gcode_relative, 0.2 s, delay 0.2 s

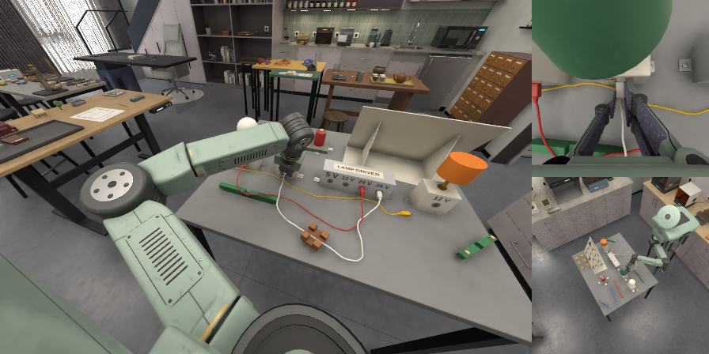R 714 173 58, 41 18 -89, 8 -98 -17, 13. Base. Camera 231 34 484, 68 31 -67, 41 -91 0

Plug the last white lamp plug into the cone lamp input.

G91 G1 X-1.7 Y-0.6 Z-0.1 A0.0 B0.0 C0.0 S24.5
